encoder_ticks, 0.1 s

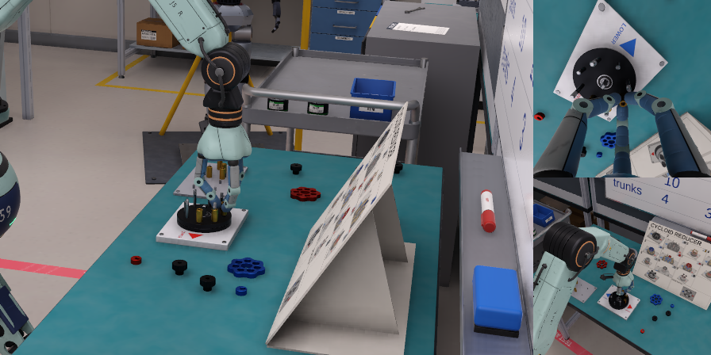R joints -5 31 101 -1 39 -8, 486 44 57, 1 1 -100, 98 22 1, 7, tips 0 -11 146, 11 6 146, -10 6 146. Torso joints 262. Base. Camera 957 -1376 656, -25 90 -34, 96 28 5
1994,2399,3202,2041,2489,1962,7,0,-11,146,11,6,146,-10,6,146,262,0,0,2048

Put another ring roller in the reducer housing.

1994,2403,3202,2041,2482,1962,10,0,-13,146,13,7,146,-12,7,146,262,0,0,2048
